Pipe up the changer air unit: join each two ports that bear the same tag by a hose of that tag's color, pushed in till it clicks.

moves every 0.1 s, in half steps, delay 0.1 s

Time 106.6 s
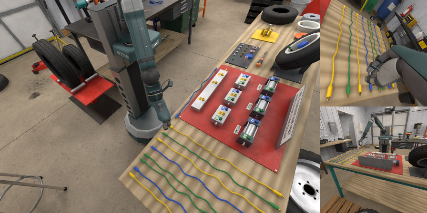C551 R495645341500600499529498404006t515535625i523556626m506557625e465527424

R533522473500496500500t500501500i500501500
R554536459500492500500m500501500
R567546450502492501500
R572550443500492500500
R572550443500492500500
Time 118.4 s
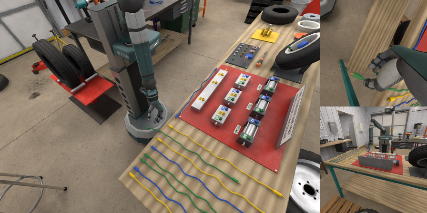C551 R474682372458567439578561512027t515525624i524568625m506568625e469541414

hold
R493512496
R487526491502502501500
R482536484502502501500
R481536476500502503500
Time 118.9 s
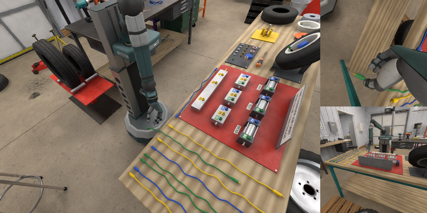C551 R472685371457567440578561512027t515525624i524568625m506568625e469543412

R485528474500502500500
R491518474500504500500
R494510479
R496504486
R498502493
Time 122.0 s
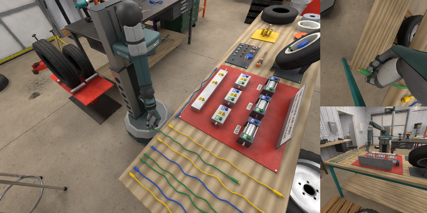C551 R469691364455567441578562510004t515534624i524556625m507550625e467550408

R497416503500502500500m499491495
R495400503t502519493i498489496
R495392503t503521493i497488496m498490495
R495390503t503523491i497487495m497489494
R496390505500496503500t503526489i496486494m497487493
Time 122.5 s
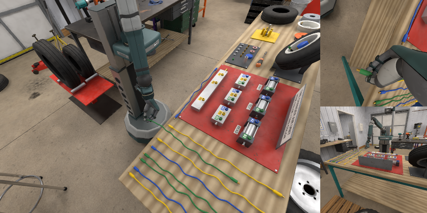C551 R468667365454567441578562510002t514535624i524556626m506549625e464532419

R495390509502494504500t504527489m499487493
R497392513503490505500i496486494
R497392516503484508500
R499392520505478510500
R499394523508474512500
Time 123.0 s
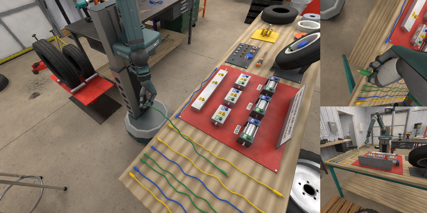C551 R468638369457566438573565519001t513535624i524556626m506548625e458513441

R501394527508468515500
R501396530508464515500
R501396533508462515500
R503396534510460516500
R504396532511458515500
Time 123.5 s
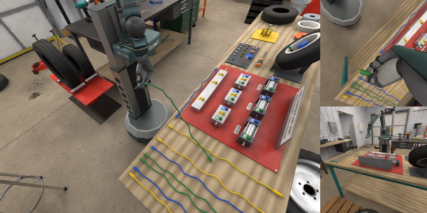C551 R469610377469566431555571544001t513535624i524556626m506548625e452504465

R502396531511458515500
R502396531511458512500
R501394533511458512500
R502394531511458512500
R504396530512458510500
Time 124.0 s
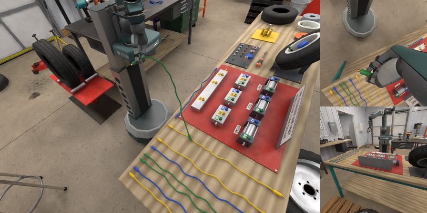C551 R471582386489570429524571566001t513535624i524556626m506547625e447502483

R505404528511460509500
R503414524509466508500
R501436517509474505500
R501456511507482504500
R502478504503490503500
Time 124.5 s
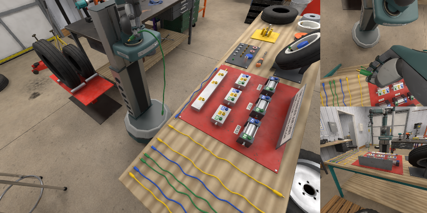C551 R472561393505575434498566575001t513535624i524556626m506547625e445502490

hold
hold
hold
R500500500
hold
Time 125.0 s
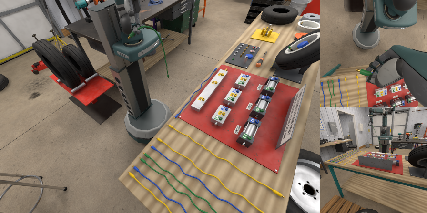C551 R472559393506576435495565576001t513535624i524556626m506547625e445502490

hold
hold
hold
hold
hold
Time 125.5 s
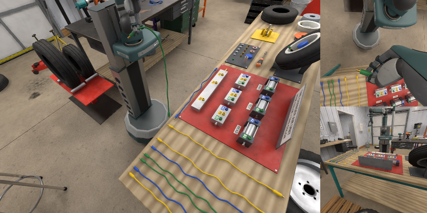C551 R472559393506576435495565576001t513535624i524556626m506547625e445502490

R500500500500500500500
hold
hold
hold
hold
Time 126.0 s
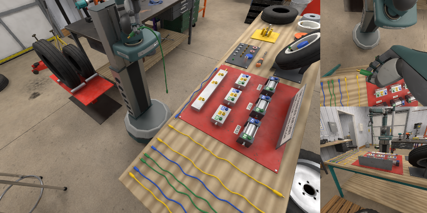C551 R472559393506576435495565576001t513536624i524556626m506547625e445502490

hold
hold
R510510519506496502500
R523524541510490503500
R536542557513482506500
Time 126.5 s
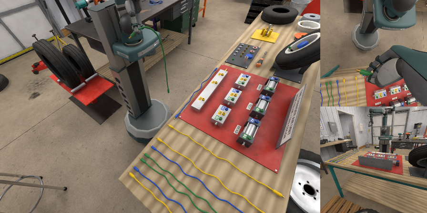C551 R473561396507577437493563577001t513536624i524556626m506547625e445502490

R542558565513478506500
R544574559507476504500
R542586549502478501500
R539592541497480497500
R537596537495480496500
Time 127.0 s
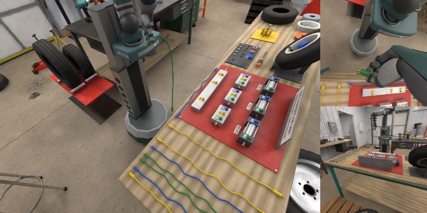C551 R485579411516581444477558578001t513536624i524556626m506547625e441502493

R538596533492482493500
R543596526491486492500
R554592517486494488500
R566584506483506483500
R577566487481522473500
